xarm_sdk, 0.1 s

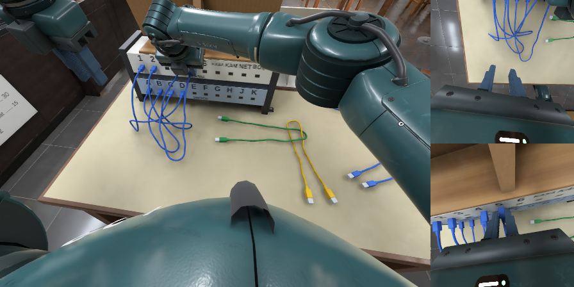R 597 156 162, 59 -2 -80, -1 -100 1, 14. L 388 291 264, 17 -3 -98, -19 -98 0, 30. Base. Head 8 52. Camera 103 10 463, 61 9 -79, 14 -99 0
right.set_servo_cartesian([597.1, 156.3, 161.6, 179.4, -36.5, -0.5])
right.set_gripper_position(109)
left.set_servo_cartesian([387.9, 290.8, 263.6, -180.0, -10.2, -11.2])
left.set_gripper_position(231)
base.move(0.0, 0.0, 0.0)
head.move(8.0, 52.0)

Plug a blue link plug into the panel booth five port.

right.set_servo_cartesian([599.5, 155.9, 161.4, 179.5, -36.8, -0.7])
right.set_gripper_position(214)
left.set_servo_cartesian([388.5, 290.8, 263.3, -180.0, -10.2, -11.2])
base.move(-0.1, -0.1, 0.0)
